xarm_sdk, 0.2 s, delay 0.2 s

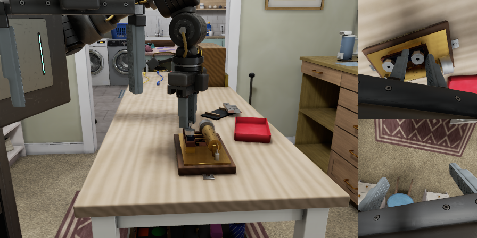R 500 -291 240, 0 0 -100, 71 71 0, 110. L 498 117 79, 0 0 -100, 17 99 0, 31. Camera 700 -572 307, -29 91 -30, 95 31 0
right.set_servo_cartesian([500.5, -290.9, 239.7, 179.9, -0.1, 135.1])
right.set_gripper_position(850)
left.set_servo_cartesian([498.4, 116.9, 79.3, 180.0, -0.3, 170.1])
left.set_gripper_position(239)

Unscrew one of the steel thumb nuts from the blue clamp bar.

right.set_servo_cartesian([500.4, -291.0, 239.8, 179.9, -0.1, 135.1])
left.set_servo_cartesian([498.9, 117.6, 81.6, 179.9, -0.3, 155.2])
